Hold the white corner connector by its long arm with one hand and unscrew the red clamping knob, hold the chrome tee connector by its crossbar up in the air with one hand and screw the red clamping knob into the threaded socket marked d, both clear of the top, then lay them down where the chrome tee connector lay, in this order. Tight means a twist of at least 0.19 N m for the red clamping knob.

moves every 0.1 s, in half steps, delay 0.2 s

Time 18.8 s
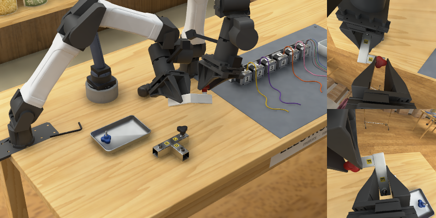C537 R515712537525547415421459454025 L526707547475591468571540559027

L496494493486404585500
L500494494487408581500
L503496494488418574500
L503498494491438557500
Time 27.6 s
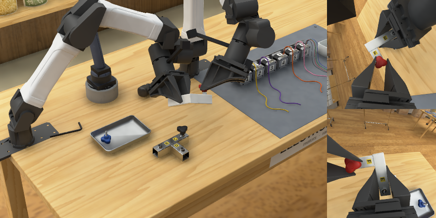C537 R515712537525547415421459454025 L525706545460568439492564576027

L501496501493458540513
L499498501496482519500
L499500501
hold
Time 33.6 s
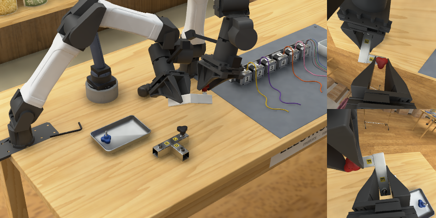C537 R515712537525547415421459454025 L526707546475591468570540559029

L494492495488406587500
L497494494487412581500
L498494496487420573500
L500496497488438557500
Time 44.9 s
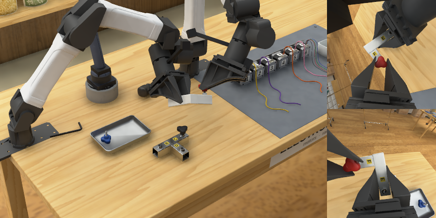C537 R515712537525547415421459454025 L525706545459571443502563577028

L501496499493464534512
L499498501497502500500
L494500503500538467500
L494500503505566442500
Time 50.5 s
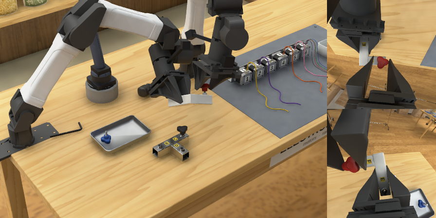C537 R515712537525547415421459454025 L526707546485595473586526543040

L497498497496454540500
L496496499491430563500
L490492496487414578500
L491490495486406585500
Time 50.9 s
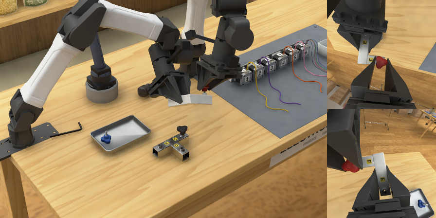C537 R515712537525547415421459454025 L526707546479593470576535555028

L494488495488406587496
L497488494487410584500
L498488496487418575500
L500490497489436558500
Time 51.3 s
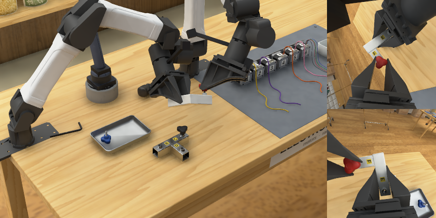C537 R515712537525547415421459454025 L526706545460572443503563577028

L499492499490462537512
L497494500496500502500
L496498502502538469500
L492498500505570442500
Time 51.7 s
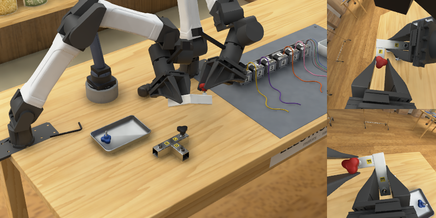C537 R515712537525547415421459454025 L526705545466552422444556562034

L493502502509588426500
L497506506511594418500
L499508507511594418500
L500510508514592420500
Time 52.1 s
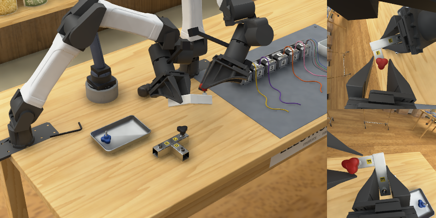C537 R515712537525547415421459454025 L525705545459568439494565576040

L504508507513584427500
L504506504509564443500
L503502503506540464485
L500500500501502499500
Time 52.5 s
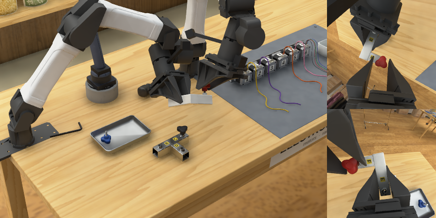C537 R515712537525547415421459454025 L526706546474591467570541559040

L497498497495466531500
L493496496492434558500
L493496493490414575500
L493494493487406584500
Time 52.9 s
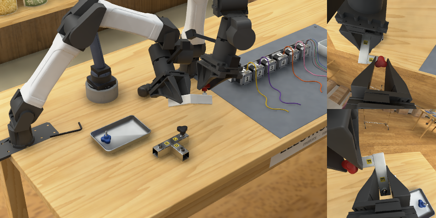C537 R515712537525547415421459454025 L526707546477592469575537555028

L496494493486406585500
L498492493487412581500
L500492494488420574500
L501494496491438557500
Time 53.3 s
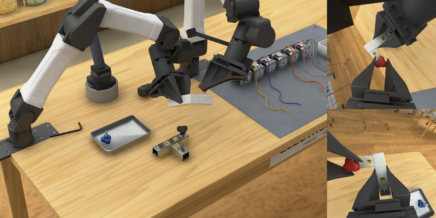C537 R515713537525547415421459454025 L525706545460571442501564577028

L501496499491462536512
L497498500496502499500
L493502502500536467500
L493500502506566440500
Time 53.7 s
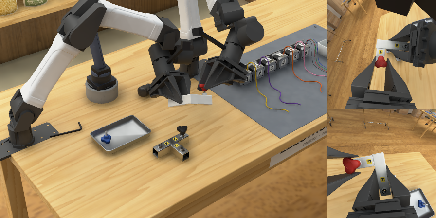C537 R515713537525547415421459454025 L526705545465552422444555562035

L496500504510586425500
L497502506511596418500
L499508507513594419500
L500510508513590422500
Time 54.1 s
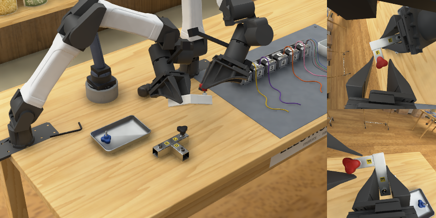C537 R515713537525547415421459454025 L525705545459568439494565576040

L503508506513584427500
L504506504509564443500
L503504503506540464485
L499500501501502499500
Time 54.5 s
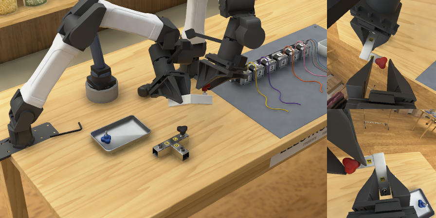C537 R515713537525547415421459454025 L526706546474591467569542559040

L497498497497466530500
R507478501 L494496497492434558500
L494494495490414575500
L496492496489406585496
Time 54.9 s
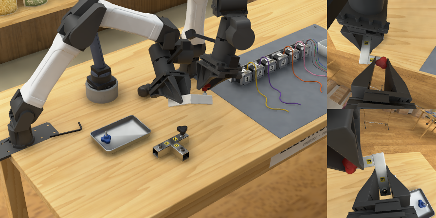C537 R515713537525547415421459454025 L526706546477592469575537555028

L496492496489406585500
L498494496489410582500
L500494497490418575500
L500496500492438558500
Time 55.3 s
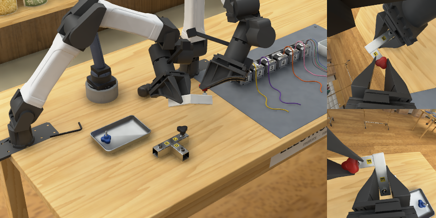C537 R515713537525547415421459454025 L525705545459571442503564577028

L499498501494464536512
L494502500499502501500
L493504502502538469500
L493500502506568440500
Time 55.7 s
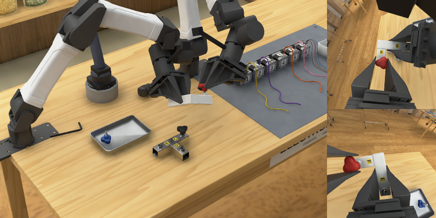C537 R515713537525547415421459454025 L526704545466552422444556561030

L493500504507586425500
L495504506511594418500
L497508509513594419500
L502510507514592420500
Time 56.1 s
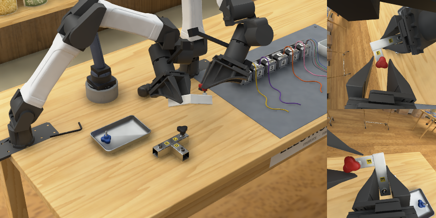C537 R515713537525547415421459454025 L525705545459568439494565576040

L504510507513584427500
L504506507509564443500
L504502504506540464485
L501500501501502499500
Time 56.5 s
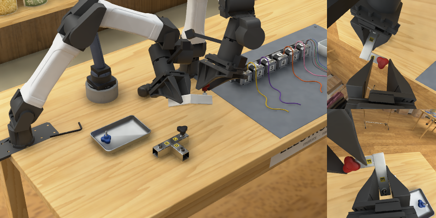C537 R515713537525547415421459454025 L525707546474591467570541559040

L497498497495466531500
L493496496492434558500
L491494495490414575500
L494494495489408582496
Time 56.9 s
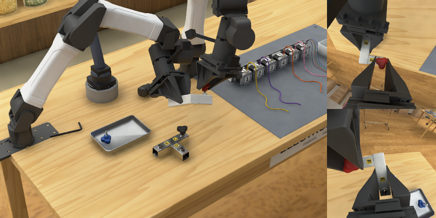C537 R515713537525547415421459454025 L526706546477592469575537555028

L496492496488406587500
L498494496487410584500
L500494497488418574500
L500496497491438557500
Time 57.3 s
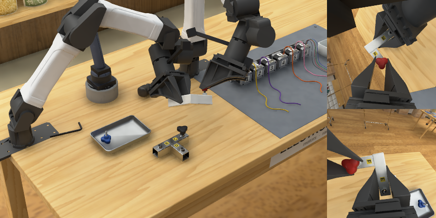C537 R515713537525547415421459454025 L525705545460571442502564577028

L500498497493460537512
hold
L497500500
hold
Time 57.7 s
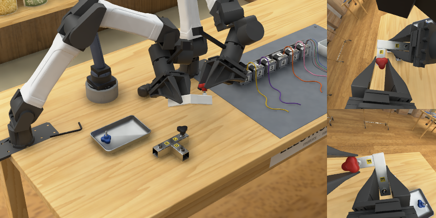C537 R515713537525547415421459454025 L526704545466552422443555561028

hold
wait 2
L496502502501522482500
L496504502504544460500
L494502500506568440500
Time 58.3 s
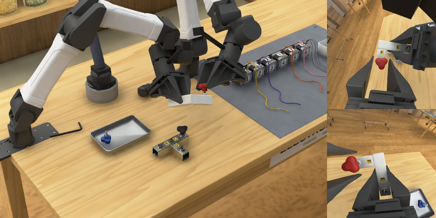C537 R515713537525547415421459454025 L526705545466551421442555560040

L499502504509584426500
L497506506511594418500
L497508506513596416500
L499508507513590422500
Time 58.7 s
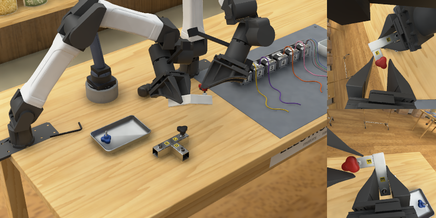C537 R515713537525547415421459454025 L525705545459571443505564576040

L504508507513584427500
L504506504511566442500
L503502503506540464485
L499500501501500499500
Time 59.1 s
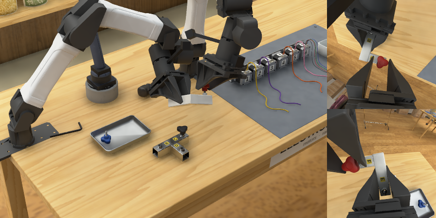C537 R515713537525547415421459454025 L526707546477592469575537554040

L493496499495466531500
L489494498491434560500
L488494495490414578496
L488492495488406587500
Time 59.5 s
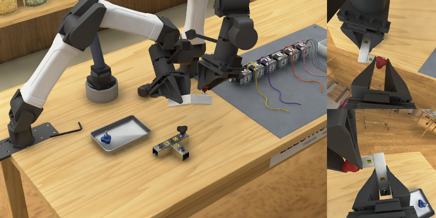C537 R515713537525547415421459454025 L526707546476591467571540558028

L491492495488406587500
L496492496489410582500
L497492497489418577500
L499494499491438560500
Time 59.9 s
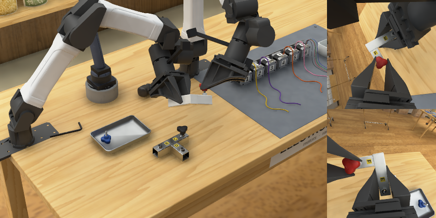C537 R515713537525547415421459454025 L525705545460568438492564576028

L499496499493462537512
L494498500497502503500
L494500500502538469500
L493500502506568440500
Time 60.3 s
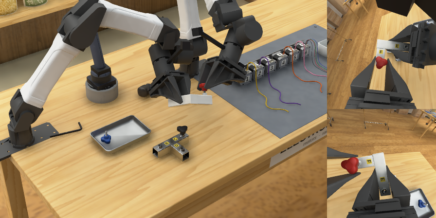C537 R515713537525547415421459454025 L526705545466552422444556561039

L497500503507586425500
L497504506511596418500
L499508507514596417500
L499510507513590422500
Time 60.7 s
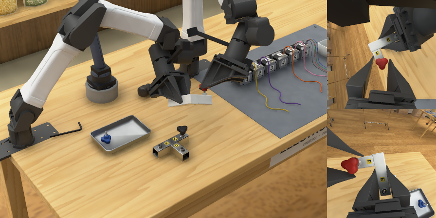C537 R515713537525547415421459454025 L525705545459571442505565576040

L502508507512584426500
L503506506509564443500
L503502503506540464485
L500500500501500499500
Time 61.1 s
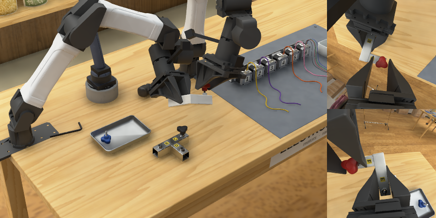C537 R515713537525547415421459454025 L525706546477592469575537554040

L497498497495464531500
L491496495491434560500
L491494495489416577500
L493492493489408585496
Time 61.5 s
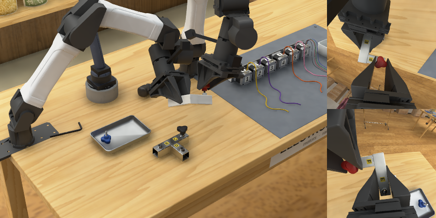C537 R515713537525547415421459454025 L526707546475591467570540559028

L496492493488406587500
L500492494486410583500
L501492496487418573500
L501494499489438556500
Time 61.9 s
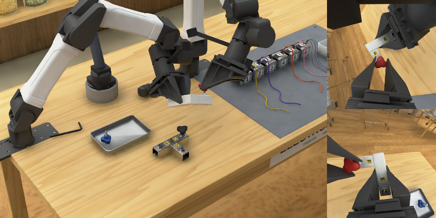C537 R515713537525547415421459454025 L525705545459568439491564577028

L500496500493462534512
L497498500497502500500
L496502502503536467500
L493502502506568440500
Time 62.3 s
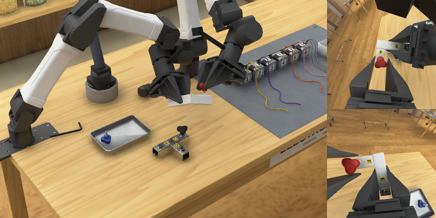C537 R515713537525547415421459454025 L526705545465552422444556561040

L497502503507586425500
L499504504510594419500
L499506507514594417500
L499508507514590420500
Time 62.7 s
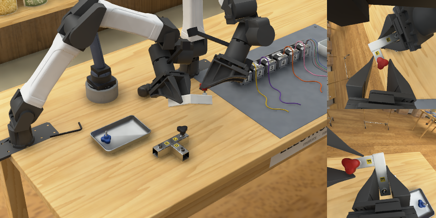C537 R515713537525547415421459454025 L525705545459571442505565576040

L502508507512584426500
L503506506509564443500
L503502503507538466485
L500500500501502499500
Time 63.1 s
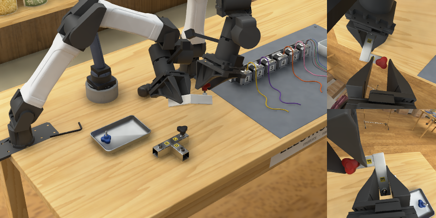C537 R515713537525547415421459454025 L525706546477592469576537554040

L497498497495466531500
L493496496491434560500
L493496493489414577496
L493494493489406585500
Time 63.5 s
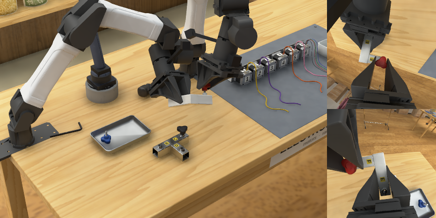C537 R515713537525547415421459454025 L526706546475591467570540559028

L494494495489408585500
L498494496489410582500
L500496497488420574500
L500498500491440557500
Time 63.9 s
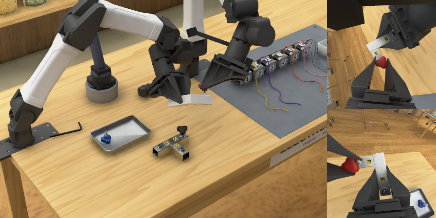C537 R515713537525547415421459454025 L525705545460567438491564576028

L499500501494462536512
L494502503499502501500
L494504503503538470500
L492502503508568442500
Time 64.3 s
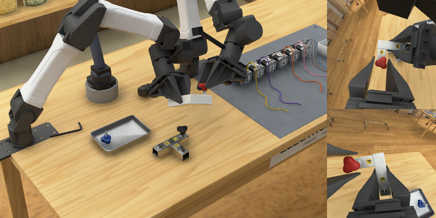C537 R515713537525547415421459454025 L526704545466551421444556561040

L493502504510586425500
L497504506511594418500
L499506507513594419500
L499508507513590422500
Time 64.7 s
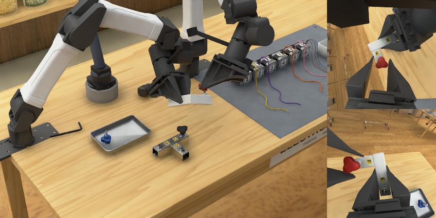C537 R515713537525547415421459454025 L525705545459571443505564576040

L503508506512584426500
L504506504511566442500
L504504504506544462500
L501502501502522480500
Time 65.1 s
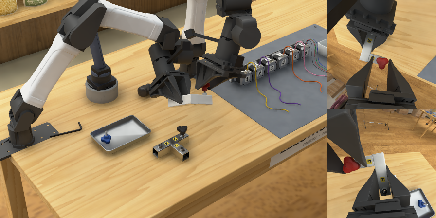C537 R515713537525547415421459454025 L525706546477592469575537554040

hold
L500500497501502499500
hold
hold
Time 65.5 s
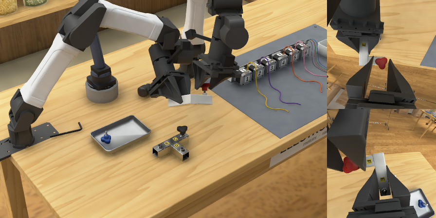C537 R515713537525547415421459454025 L526707547485595473586526544040

L499498499498480517485
L497498497496456540500
L494496497492430561500
L493492496489414577500
